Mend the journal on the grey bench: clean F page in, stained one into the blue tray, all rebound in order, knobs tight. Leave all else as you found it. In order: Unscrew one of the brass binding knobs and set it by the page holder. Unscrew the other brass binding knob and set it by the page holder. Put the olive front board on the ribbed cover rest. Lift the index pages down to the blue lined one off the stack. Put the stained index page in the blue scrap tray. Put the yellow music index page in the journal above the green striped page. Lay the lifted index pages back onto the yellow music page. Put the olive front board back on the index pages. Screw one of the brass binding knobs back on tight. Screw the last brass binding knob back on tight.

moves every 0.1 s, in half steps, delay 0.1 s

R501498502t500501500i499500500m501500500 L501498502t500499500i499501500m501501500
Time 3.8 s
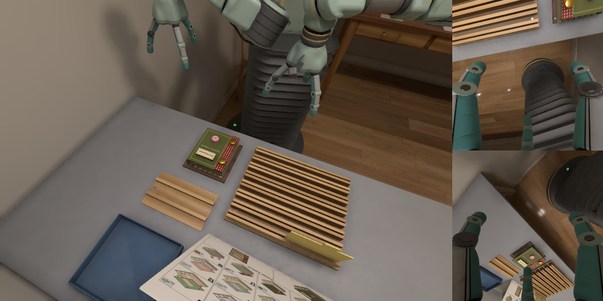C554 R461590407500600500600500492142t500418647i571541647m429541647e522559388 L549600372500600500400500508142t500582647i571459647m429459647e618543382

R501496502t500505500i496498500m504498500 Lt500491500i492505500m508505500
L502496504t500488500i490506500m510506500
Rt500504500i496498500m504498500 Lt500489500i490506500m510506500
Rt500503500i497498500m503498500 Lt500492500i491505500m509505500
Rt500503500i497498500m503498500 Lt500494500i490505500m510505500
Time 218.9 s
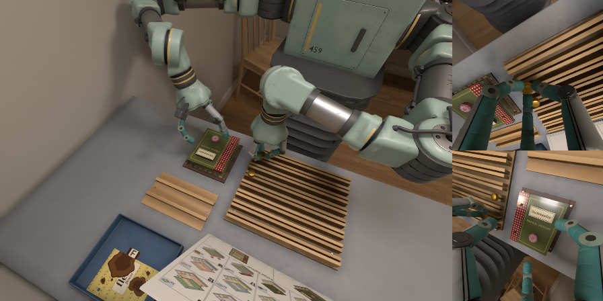C554 R488618352535591478430541559108t500436647i551529647m445531647e443563432 L527629339500600500593500463015t500516646i514493646m486492645e587573303

R494494506486486482500t500503500i496498500m503498500
R494494506486488482500t500503500i496498500m504498500
R494494506486488482500t500504500i496497500
R494494506485486481500t500504500i496497500m504498500
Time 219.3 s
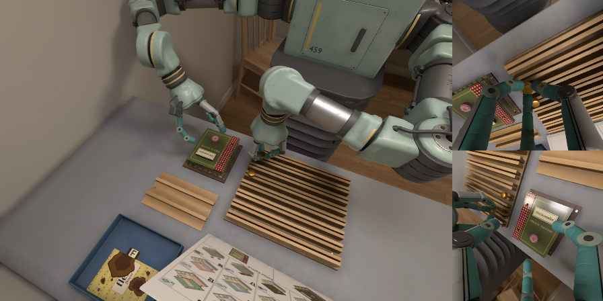C554 R486617353549583473432555547098t500441647i546527647m449529647e443565437 L527629339500600501593500463015t500516646i514493646m487492645e587574303

R495494507485486481500t500504500i496497500m504498500
R494494506483486482500t500503500i496498500
R494494506484488483500t500503500i495498500m504498500
R494494506486488482500t500503500i495498500m504498500
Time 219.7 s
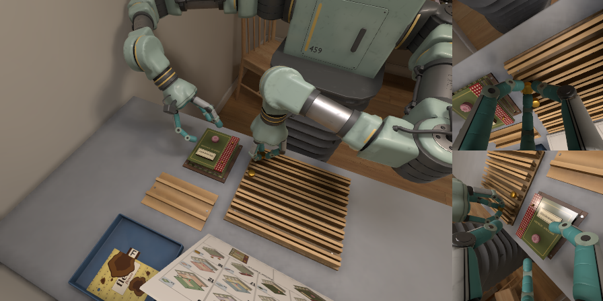C554 R485616353560574470435567536088t500445647i542524647m453527647e443567441 L527629339500600501593500463015t500516646i514493646m487492645e587574303

R497498504492492489500t500504500i496498500m504498500 L503496501
R501504502t500505500i496497500m504498500
R503508501499498498500t500505500i496497500m504498500
R503508501t500505500i496497500m504497500
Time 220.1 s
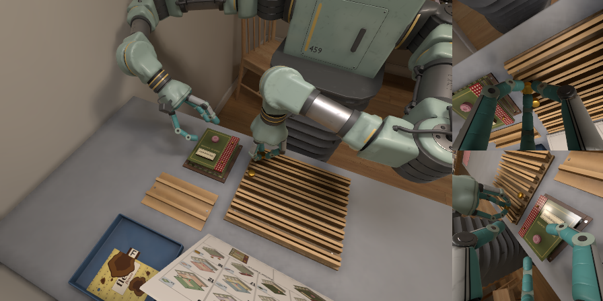C554 R484616354567567469439574528079t500450647i537521647m457525647e443569442 L527628339500600501593500463015t500516646i514493646m487492645e587573303

R503508501t500505500i496498500m504497500
R503508501t500505500i495498500m504497500
R503508501t500505500i495498500m505497500 Lt500491496i488505494m511507494
R503508501t500505500i495497500m505498500
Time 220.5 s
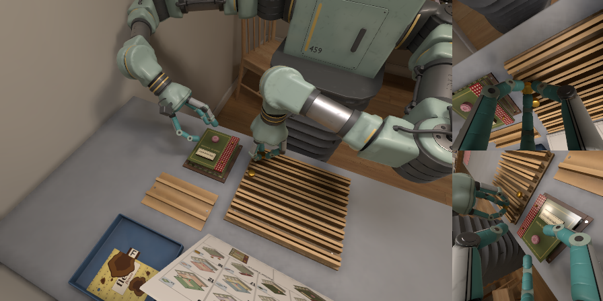C554 R484618354568567470439574528069t500455647i533519647m461522647e443570442 L527628339500600501593500463015t500516646i514493646m487492645e587573303

R503506501t500505500i496497500m505497500
R503506501t500505500i496497500m505497500
R503508501t500505500i496497500m505497500
R504508503t500505500i496498500m505497500
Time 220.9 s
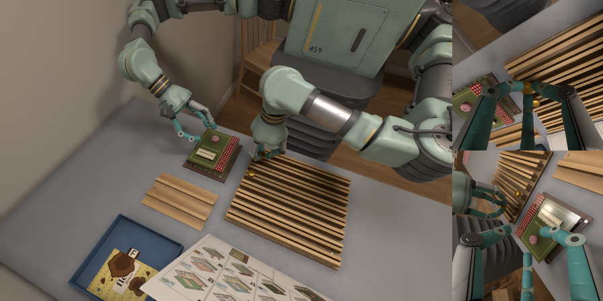C554 R484620354568567470439574528057t500461647i528516647m467519647e443570442 L527628339500600501593500463015t500516646i514492646m486493645e587573303

R504508503t500505500i495498500m505497500
R503508501t500505500i495498500m505497500 Li489507494
R503508501t500505500i496497500m505497500
R503508501t500505500i496497500m505497500
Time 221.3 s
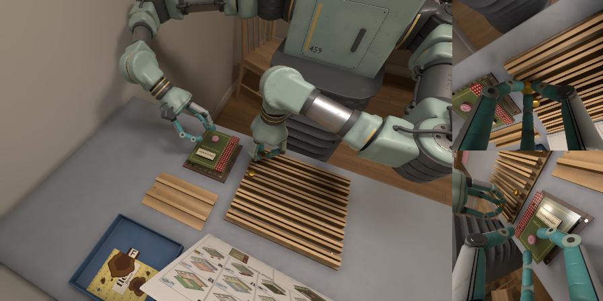C554 R484622354568567470439574528043t500468647i522513647m473515647e443571442 L527628339500600501593500463015t500516646i514492646m486493645e587573303

R503508501t500505500i496497500m505497500e499498494
R503508501t500505500i495498500m505497500
R503506501t500505500i495498500m505497500
R503506501t500505500i495497500m505497500
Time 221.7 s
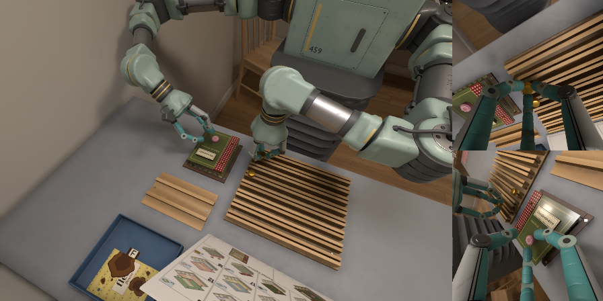C554 R484624354568567470439574528033t500473647i518510647m478513647e443571441 L527628339500600501593500463015t500516646i514493646m486493645e587574303

Rt500505500i495497500m505497500
Rt500505500i495497500m505497500
Rt500505500i495497500m506497500
Rt500505500i495497500m506497500
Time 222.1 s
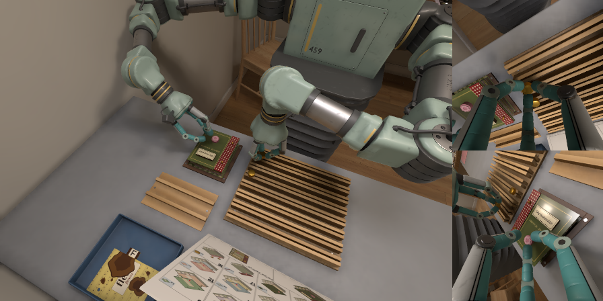C554 R484625354568567470439574528019t500480647i512507647m484509647e443571441 L527628339500600501593500463015t500516646i514493646m486493645e587574303

Rt500505500i495497500m506497500
Rt500505500i495497499m506497499
Rt500505500i495497499m506497499
Rt500505500m506497500 L503498501
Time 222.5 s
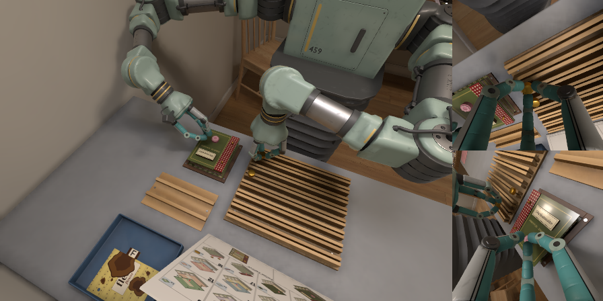C554 R484625354568567470439574528006t500486647i507504647m491506647e443571441 L527628339500600501593500463015t500516646i514493646m486493645e587574303

Rt500505500i498499500m505497500 L502498499
Rt500506500
Rt500506499
Rt500504498i493497497m507496496 L503498501
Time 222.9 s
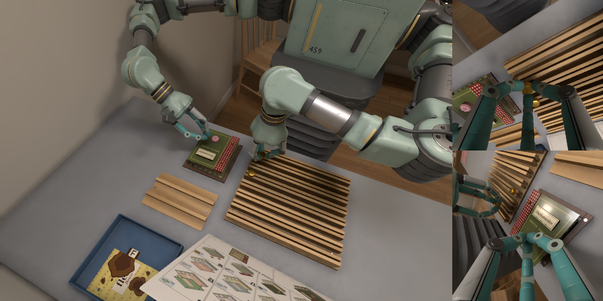C554 R484625354568567470439574528000t500491647i506503648m493504649e443571441 L527628339500600501593500463015t500516646i514493646m486493645e587574303

Rt500504497i493496496
hold
R503504501t500505498i493496496m508496496 L498494505
R503520501498500501500t500505498 L482486517
R503534501 L461480530
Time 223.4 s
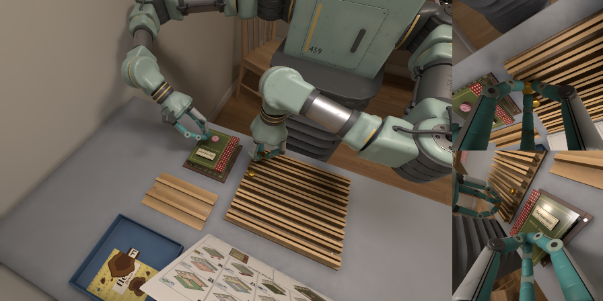C554 R484626354568567470439574528000t500492647i506503648m494503648e443571441 L526628339500600501593500463015t500516646i514493646m486493645e587574303

R503538501m507496496 L444484539
R503532501 L438490545
R503522501i494497497 L434496547
R503514501m506496496 L436500546
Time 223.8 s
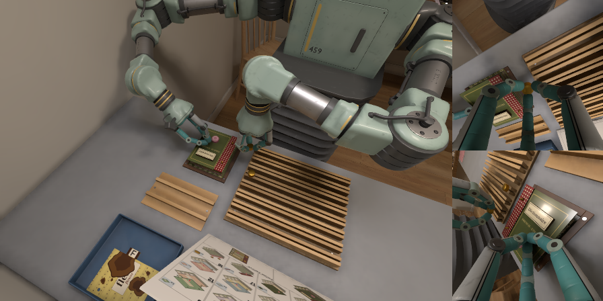C554 R484632354568567469439574527000t500492647i506503648m494503648e444574440 L516626346501600501593500463015t500516646i514493646m486493645e578572308

R503508501 L441510543
R503508501i494497496 L454516536
Rt500505497 L471514522
hold
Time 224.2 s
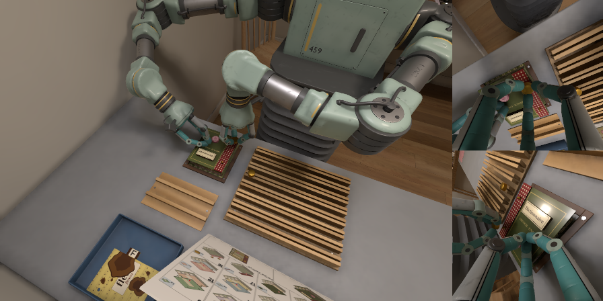C554 R484633354568567469439575527000t500491648i506501647m493501647e444575440 L507628352501600501593499463015t500516646i514493646m486493645e567572317

Ri495499497m506499497
hold
Rm506500497
Rt500505497 L503498501
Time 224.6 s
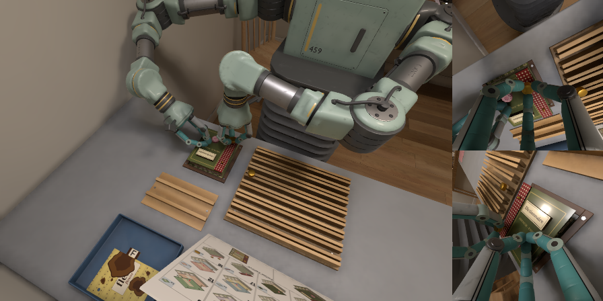C554 R484634354568567469439575527000t500490647i506501646m494500647e444575440 L505629353500600501593500463015t500516646i514493646m486493645e566573318

Rm505500497 L504500500498498501500
Ri495500498 L506502499
Rt500505498 L506504499
L504504500
L503504501
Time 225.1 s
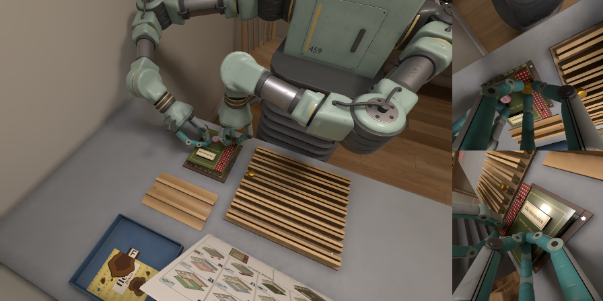C554 R484634354568567469439575527000t500490647i506501646m493501646e444575440 L506630353500600500593500464015t500516646i514493646m486493645e566573318

L501504502i490507495m512506494
L501504502
L503504501
Ri496501498 L503502501
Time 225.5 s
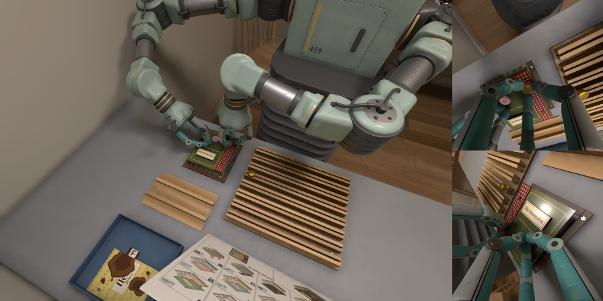C554 R484634354568567469439575527000t500490647i506501646m493501646e444575440 L505631353500600500593500464015t500516646i515493646m487492645e566574318

Rt500504498 L503502501
Rm505501498 Li488507494m511508494
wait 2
Rt500504498
L503500501500506500500
L503498501500542500500
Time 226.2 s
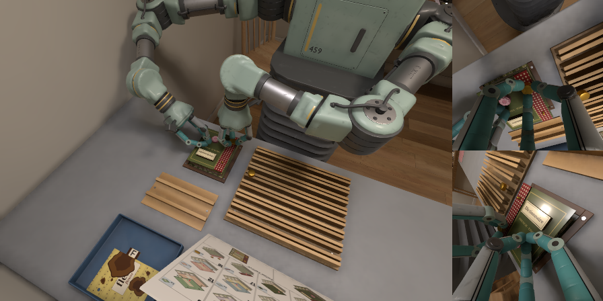C554 R484634354568567469439575527000t500490647i506501646m493501646e444575440 L505631353500600500593500464015t500515646i514493646m487492646e566575318

L503498501500588500500
L503498501500624500500
L503498501501638502500
L504498500500638500500
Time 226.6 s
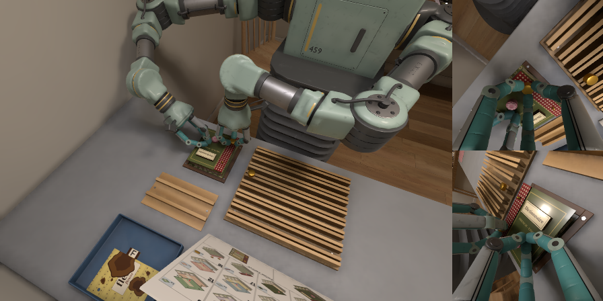C554 R484634354568567469439575527000t500490647i506501646m493501646e444575440 L505631353500600500571500429015t500515646i514493646m486493646e566571318

L504498500500638500500
L503498501500638500500
L502498499500640500500i490507494m513507493
L503498501500640500500
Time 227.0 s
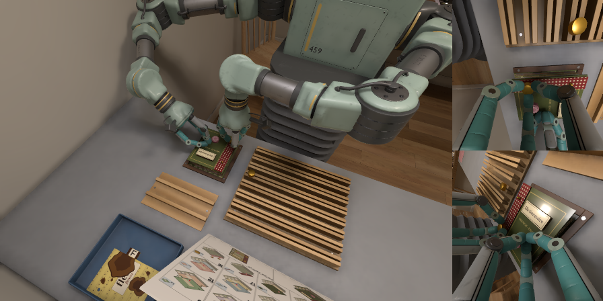C554 R484634354568567469439575527000t500490647i506501646m493501646e444575440 L506631353500600500494500400015t500516646i513493646m486493646e566564318

Ri496501498 L503498501500640500500e496478505
L503498501500638500500
Rt500503498 L503498501500638500500
L503498501500640500500
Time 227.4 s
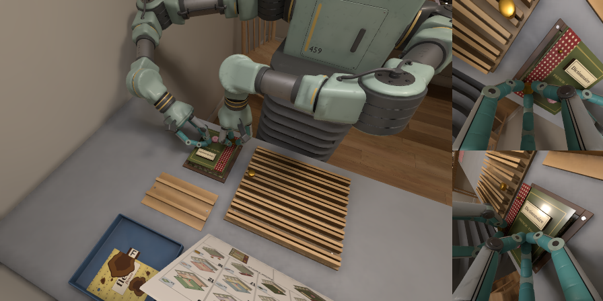C554 R484634354568567469439575527000t500490647i506501646m493501646e444575440 L506631353500600500421500439015t500516646i513493646m486493646e565559318

Ri496501499 L503498501500640500500
L503498501500640500500m513506493
L503498501500638500500
L503500501500638500500
